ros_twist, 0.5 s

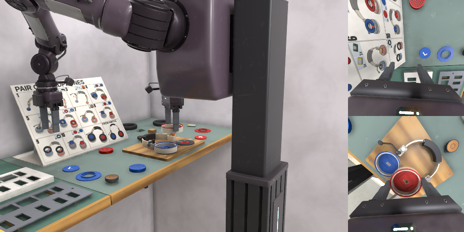R 309 -208 93, 0 0 -100, 80 -60 1, 82. L 546 158 131, 0 0 -100, -99 14 0, 61. Base. Camera -394 804 375, 55 -81 -20, -83 -56 -1

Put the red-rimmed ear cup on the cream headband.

right_twist: {linear: {x: -0.037, y: -0.116, z: -0.072}, angular: {x: 0.01, y: 0.01, z: 0.22}}
right_gripper: {position: 0.072}
left_twist: {linear: {x: -0.001, y: -0.002, z: 0.001}, angular: {x: 0.01, y: 0.00, z: 0.00}}
left_gripper: {position: 0.061}
cmd_vel: {linear: {x: 0.000, y: 0.000}, angular: {z: 0.000}}
